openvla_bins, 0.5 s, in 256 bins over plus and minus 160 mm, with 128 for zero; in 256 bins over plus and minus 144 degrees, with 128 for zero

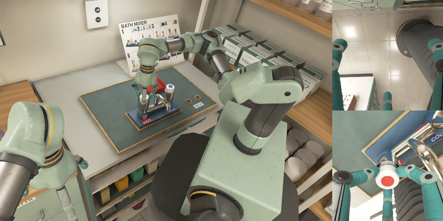R -97 -58 1002, -14 71 69, 85 45 -28, 32, tips 0 -24 145, 20 13 145, -20 12 145. L -251 193 541, -14 71 69, 42 -59 69, 142, tips 0 82 147, 71 -41 147, -71 -41 147. Base. Camera 818, 14 -71 -69

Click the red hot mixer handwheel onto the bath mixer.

131 120 119 128 128 128 77 128 93 145 165 151 156 89 151 157 128 128 128 128 128 128 255 128 128 128 128 128 128 128 128 128 128 128 128
